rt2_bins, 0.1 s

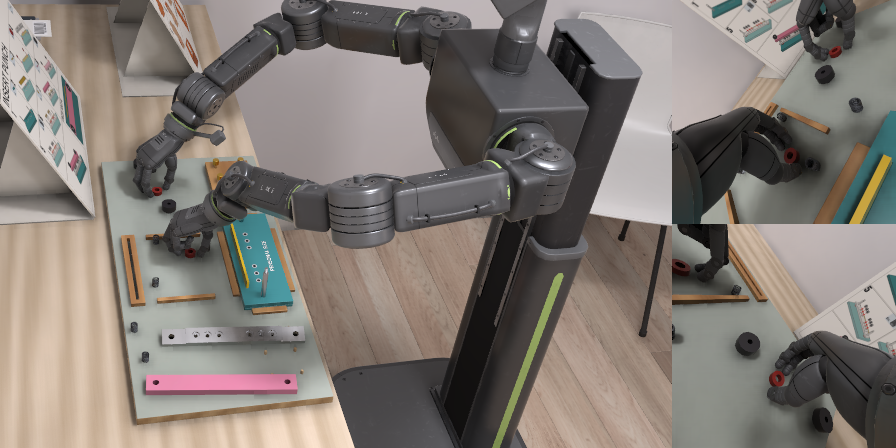R 605 -221 29, 0 0 -100, 93 37 0, 24, tips 12 19 105, 20 57 105, 5 55 105, -8 34 55, -18 33 51. L 571 -36 28, 0 0 -100, -92 39 0, 27, tips 13 -18 105, 20 -59 106, 5 -57 105, -9 -34 55, -18 -33 50. Base. Camera 827 1305 1208, -29 -73 -62, -96 26 14

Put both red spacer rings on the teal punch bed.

0 128 128 128 128 128 128 236 129 129 128 128 127 128 128 127 128 128 128 128 128 128 128 128 128 128 128 128 128 202 128 128 128 128 128 128 128 128 128 128 128 128 128 128 128 128 128 128
